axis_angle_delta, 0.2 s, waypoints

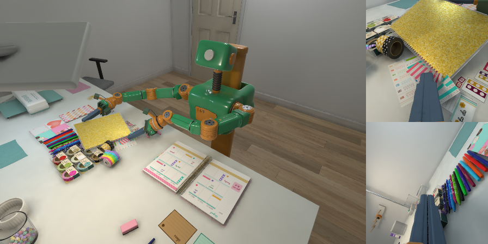R 562 -424 826, 98 21 -5, 3 -37 -93, 0. L 449 -225 754, 60 -63 -49, -72 -69 1, 0. Camera 846 465 1375, -62 -54 -58, -65 76 0

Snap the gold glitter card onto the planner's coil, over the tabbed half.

right position: -1.4 -4.1 0.1; rotation: 0.97 -0.13 0.21 0.5; gripper: 0.0
left position: 0.0 0.0 -0.8; rotation: 0.54 0.84 0.01 0.6
